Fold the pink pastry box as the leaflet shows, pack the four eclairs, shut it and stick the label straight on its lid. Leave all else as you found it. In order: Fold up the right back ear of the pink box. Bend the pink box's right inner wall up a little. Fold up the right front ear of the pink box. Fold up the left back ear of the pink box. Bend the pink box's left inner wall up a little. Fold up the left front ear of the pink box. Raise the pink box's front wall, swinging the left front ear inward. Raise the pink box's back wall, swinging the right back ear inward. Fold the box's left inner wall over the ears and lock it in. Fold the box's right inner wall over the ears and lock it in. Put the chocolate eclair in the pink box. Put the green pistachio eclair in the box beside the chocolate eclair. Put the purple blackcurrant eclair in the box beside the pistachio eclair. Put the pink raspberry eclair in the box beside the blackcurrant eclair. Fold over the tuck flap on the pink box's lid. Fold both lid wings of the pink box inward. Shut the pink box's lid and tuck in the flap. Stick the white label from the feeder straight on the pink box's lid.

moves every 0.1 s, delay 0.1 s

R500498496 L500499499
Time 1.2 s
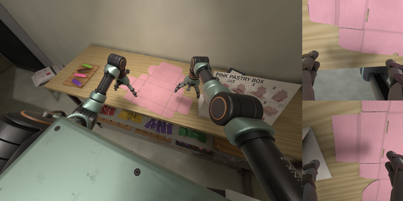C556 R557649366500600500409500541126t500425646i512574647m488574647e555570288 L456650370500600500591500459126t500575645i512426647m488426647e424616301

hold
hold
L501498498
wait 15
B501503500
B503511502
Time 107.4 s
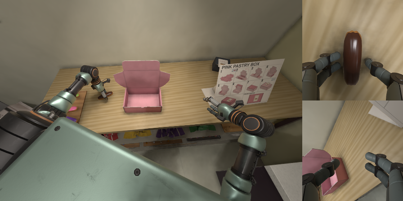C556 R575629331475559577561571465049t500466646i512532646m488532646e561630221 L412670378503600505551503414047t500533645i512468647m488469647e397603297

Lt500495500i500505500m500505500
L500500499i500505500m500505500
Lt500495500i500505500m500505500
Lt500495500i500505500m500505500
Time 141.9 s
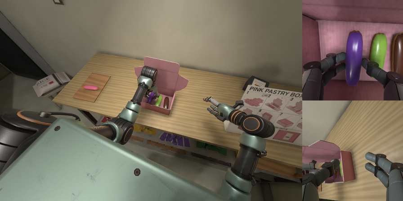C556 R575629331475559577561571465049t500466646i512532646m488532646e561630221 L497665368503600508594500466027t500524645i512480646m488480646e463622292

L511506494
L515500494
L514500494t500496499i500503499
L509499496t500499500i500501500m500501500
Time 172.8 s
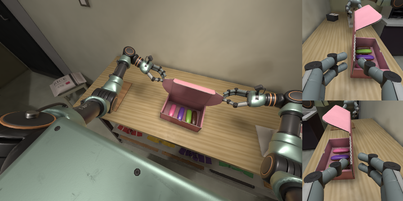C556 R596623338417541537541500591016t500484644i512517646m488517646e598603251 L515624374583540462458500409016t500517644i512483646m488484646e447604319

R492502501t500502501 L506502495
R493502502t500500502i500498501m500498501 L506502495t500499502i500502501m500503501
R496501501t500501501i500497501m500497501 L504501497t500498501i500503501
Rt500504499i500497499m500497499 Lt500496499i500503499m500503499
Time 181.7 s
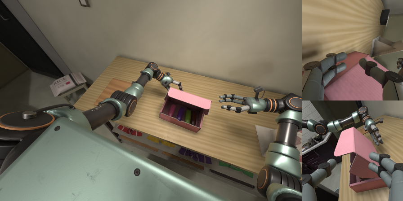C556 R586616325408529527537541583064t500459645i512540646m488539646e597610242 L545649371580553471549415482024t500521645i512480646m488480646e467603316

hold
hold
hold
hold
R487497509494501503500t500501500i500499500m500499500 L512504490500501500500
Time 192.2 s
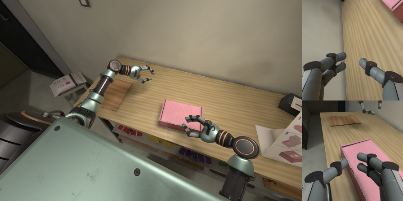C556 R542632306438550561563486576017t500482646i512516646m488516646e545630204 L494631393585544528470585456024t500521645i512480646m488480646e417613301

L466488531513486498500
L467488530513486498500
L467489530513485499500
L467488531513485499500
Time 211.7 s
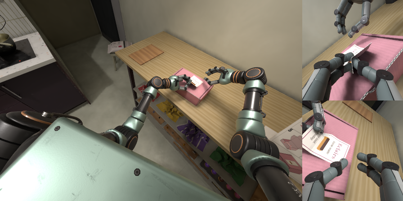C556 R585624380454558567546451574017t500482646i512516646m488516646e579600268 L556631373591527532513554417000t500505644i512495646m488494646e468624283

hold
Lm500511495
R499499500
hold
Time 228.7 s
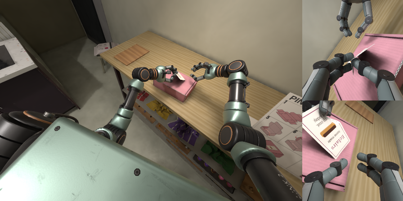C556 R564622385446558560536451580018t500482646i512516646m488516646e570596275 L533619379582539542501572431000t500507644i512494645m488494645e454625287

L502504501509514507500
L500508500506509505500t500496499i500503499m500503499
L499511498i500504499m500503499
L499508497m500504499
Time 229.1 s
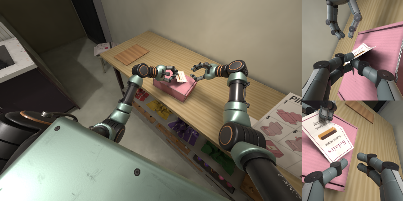C556 R564622385446558560536451580018t500482646i512516646m488516646e570596275 L534622380584542534486578438000t500506644i512495645m488494645e453624291

L500503498t500496498
Lt500495498i500505498m500505498
hold
hold
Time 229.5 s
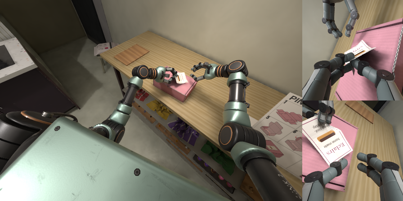C556 R564622385446558560536451580018t500482646i512516646m488516646e570596275 L534624380584542535486578438000t500506644i512496645m488495645e453624290

Lt500494498i500505498m500505498
L500495499501500500500
L501489500502500499500m500506498
L501483500t500494497i500506497
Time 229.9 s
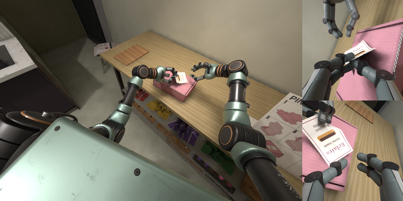C556 R564622385446558560536451580018t500482646i512516646m488516646e570596275 L534622380584541535487578439000t500505644i512496646m488495646e453624291

L501481500502500498500i500507497m500507497
L501484500t500496498i500504498m500503498
L501491500t500499500i500501500m500500499
Lt500501500i500498500m500498500
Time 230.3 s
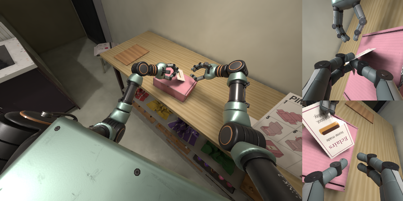C556 R564622385446558560536451580018t500482646i512516646m488516646e570596275 L534616380585539536488580441000t500505644i512496646m488495645e454623292

L500499499t500502500i500497500m500498500
Lt500502500
Li500499500
Lt500501500
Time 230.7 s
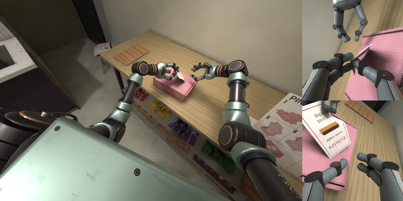C556 R564622385446558560536451580018t500482646i512516646m488516646e570596275 L534616380585539536488580441000t500507644i512493646m488493646e454623292

Lt500501500
hold
hold
hold
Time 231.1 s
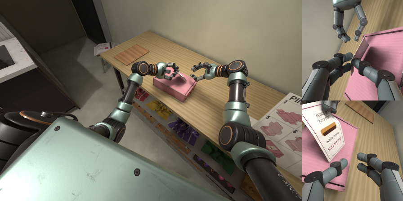C556 R564622385446558560536451580018t500482646i512516646m488516646e570596275 L534616380585539536488580441000t500508644i512493646m488493646e454623292

hold
L501500500503493497500
L502502501505486495500
L503504500506483493500
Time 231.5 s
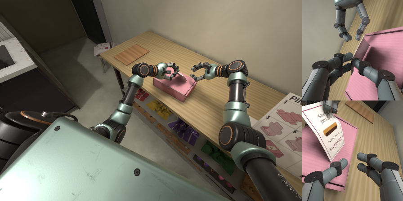C556 R564622385446558560536451580018t500482646i512516646m488516646e570596274 L535617381582535545496582442000t500508644i512493646m488493646e456625287

L503505499506483493500
R497501500 L501509498504488496500
R495504503 L498513496501493498500t500499500
R494505504 L495514494499497500500
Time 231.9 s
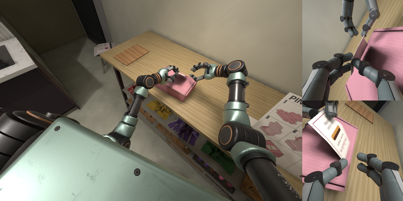C556 R563623386446558560536451580018t500482646i512516646m488516646e569595275 L535620381575527560512584448000t500508644i512493646m488493646e460628276

R494504503 L494512493498499501500
R496502501 L496506494
L498502497499500501500
hold
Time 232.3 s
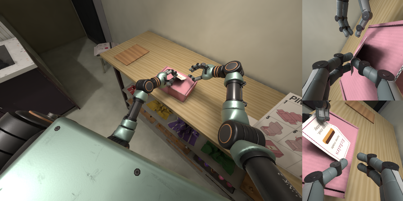C556 R561625387446558560536451580018t500482646i512516646m488516646e569594276 L533624379574529561511583446000t500507644i512493646m488493646e459628273

hold
R499499499500499500500 L500499499
hold
R496499498499501504500
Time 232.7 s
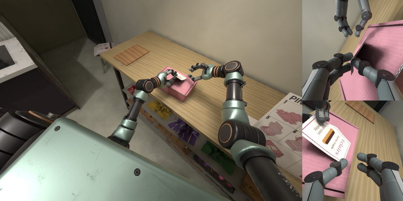C556 R561625388445558560535451580018t500482646i512516646m488516646e569594276 L533624379574530560511583446000t500507644i512493646m488493646e459628273

R490502496497504511500 L500500498500499500500
R484504496495506516500 L500502497500498500500
R482505495493506518500 L500502497500498500500
R482506497496504516500 L500504497499498501500t500500499
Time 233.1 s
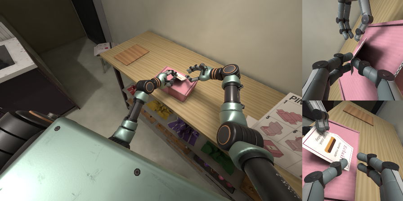C556 R556626387438551560549465580018t500482646i512516646m488516646e568596275 L533625379573530562512583446000t500507644i512493646m488493646e460628272

R481510500501502513500 L499507497497499503500
R483512501504501508500 L499509497494500504500
R489512500504501504500 L499507498494500504500
R493511500 L499505499493500505500
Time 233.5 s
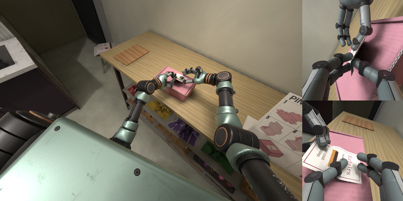C556 R549631387434541563555470578018t500482646i512516646m488516646e566598274 L533628378571537560509580441000t500507643i512493646m488493646e461628272

R496510499501500501500 L499503499493500505500t500500501
R497508499 L499501499495500504500
hold
hold
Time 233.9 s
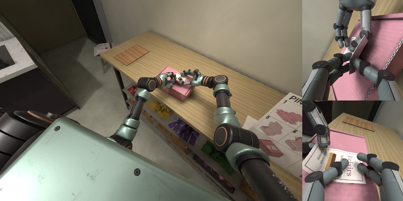C556 R548633388433539563556470577015t500484645i512516646m488517646e566597275 L533630378568545557504576435000t500509645i512493646m488493646e463627275

Rt500497501
hold
Rt500496501 L501499500497500502500t500500499i500499499m500498500
L501499502492501505500
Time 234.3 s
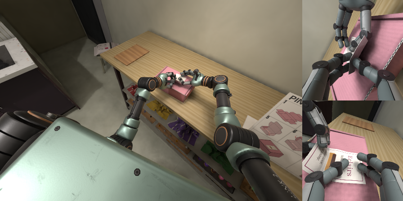C556 R548633388433539563556470577016t500484645i512516646m488517646e567597275 L533630378568547557503575434000t500509645i512492646m488492646e463627275

L502498503489501508500t500504500i500495500m500496501
Rt500495502 L501498504487501510500t500505501m500496501
Rm500501501 L501499503487501510500t500508501i500494501m500495501
Rt500495502 L501499503487501509500t500508501
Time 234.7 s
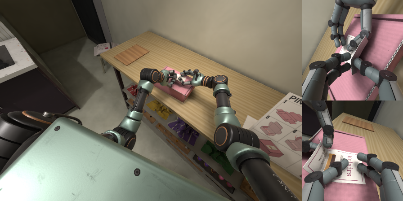C556 R548633388433539563556470577016t500483645i512516646m488516646e566597275 L533630380562564546494563422007t500512644i512488646m488488646e468623285

L501500503487501509500t500510501i500496501m500495500
Rt500495502 L501501503488501510500t500510501
Rm500501500 L500499502490501508500t500502501
Rt500494502 L499499499494501504500t500498500m500499500
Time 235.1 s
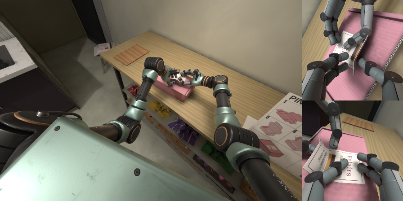C556 R548633388433539563556470577017t500483645i512516646m488517647e566597275 L534630380553578533485547413020t500521645i512484647m488484646e472618295

Rm500501500 L496500497498500502500t500496500
L496500497499500501500
Rm500499500 L496500497499500501500
Rt500494502 L496501497499500501500
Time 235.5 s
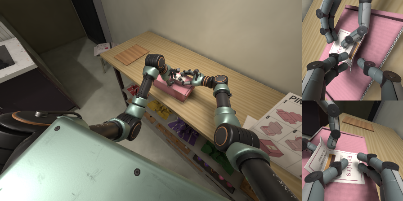C556 R548633388433539563556470577017t500483645i512516646m488517647e566597275 L532631379551580531484544412017t500518645i512484647m488484646e472617295

L497501497
hold
Rt500493502
hold
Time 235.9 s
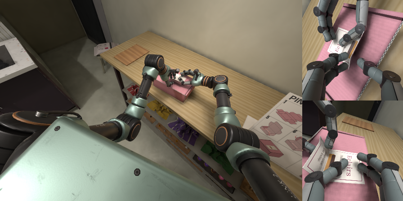C556 R548633388433539563556470577017t500483645i512516646m488517647e566597275 L531631379551580531484544412017t500517645i512484647m488484646e471618295

hold
hold
hold
Rt500493502 L499499500
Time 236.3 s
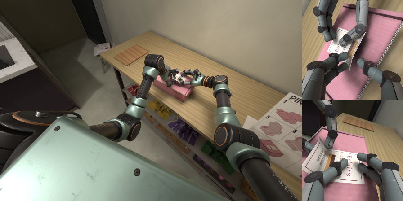C556 R548633388433539563556470577017t500482645i512516646m488517647e566597275 L532631379551580531484544412017t500517645i512484647m488484646e471618295

hold
hold
L500500500
hold
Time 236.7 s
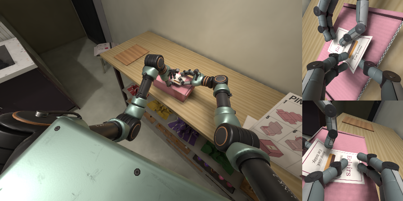C556 R548633388433539563556470577017t500482645i512516646m488517647e566597275 L531631379551580531484544412017t500517645i512484647m488484646e471618295

Rt500492502
L498499498
L496499496
L495499496
L495499496
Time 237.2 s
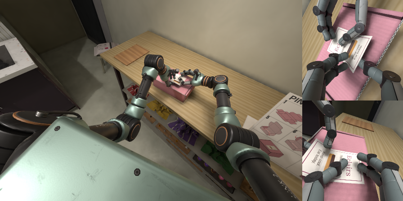C556 R548633388433539564556470577017t500482645i512516646m488517647e566597275 L531631378551580531484544412017t500517645i512484647m488484646e471618294

L495499496
L495499496
L495499496
L495500496
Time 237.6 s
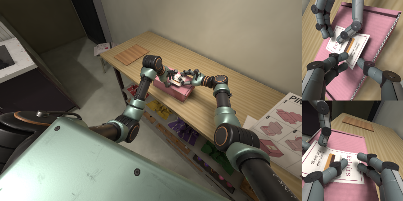C556 R548633388433539564556470577017t500482645i512516646m488517647e566597275 L529631377551580531484544412017t500517645i512484647m488484646e469619293

hold
hold
L500499499
hold
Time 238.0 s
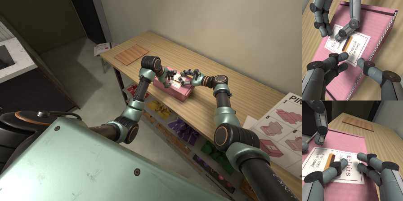C556 R548633388433539564556470577017t500482645i512516646m488517647e566597275 L528631376551580531484544412017t500517645i512484647m488484646e469620293

L499497499t500503500i500497500m500498500
R498504497498500501500 L495490497
R498503497496500502500 L491482494t500504500i500496500m500496500
R498503497495500503500 L487477494i500497500
R498502497495499502500t500493502 L485476496t500504500i500496500m500495500
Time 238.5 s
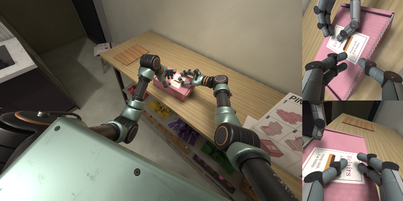C556 R548633388432539563557473578020t500480646i512516646m488517647e567596276 L525626374551580531484544412023t500521645i512481647m488481646e467620294

R495500494496497500500t500495502 L479478501499500500500i500496500
R493497491498494498500t500498501m500498499 L473478505t500504500i500496500m500496500
R491498490500493498500t500501500 L468479507t500503500i500496500m500497500
R492499490500493498500t500502499 L467479508t500504500i500496500m500496500
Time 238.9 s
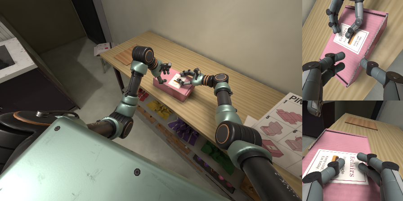C556 R546633386429541557552476582024t500475648i512516646m488517647e567595276 L516617375551581530484543411031t500525645i512476647m488476646e457618301

R493502490499494498500t500505498 L467478508t500504500i500496500m500496500
R494504491499495498500t500505498 L470480507
R495504493t500504499 L480487505
R496503495500498500500
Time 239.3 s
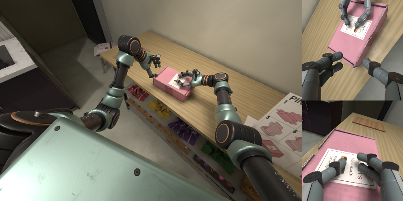C556 R544633383426543552545475585021t500481646i512516646m488520647e567595276 L503609379551581530484543411039t500529645i512472647m488472647e444614309

R495500494500496499500m500496500
R494497492500494498500m500495500 L501499499
R492497490499493498500m500494499
R492499490500494499500
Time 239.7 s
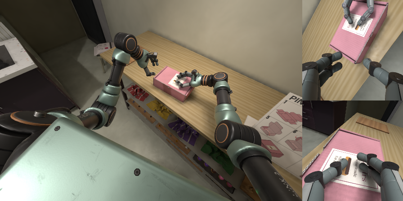C556 R542633381424544548540474588018t500482645i512516646m488518647e566594276 L502609379551581530484543411040t500529645i512472647m488472647e443614309

R493502491500494499500m500499500 L500499498
R494505492499494499500
R496505494
R498502495499498500500
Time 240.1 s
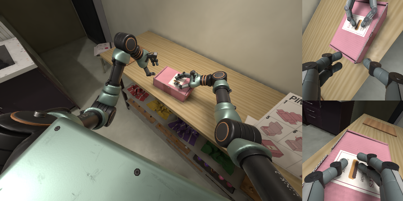C556 R539634379421546541532473591018t500482645i512516646m488519647e567592278 L502609379551581530484543411040t500529645i512472647m488472647e443614309

R501492495499500500500m500497499
R506480494498502501500t500498500i500502500m500498499
R515471490497507502500
R525470483496510503500t500497500i500503500m500503500
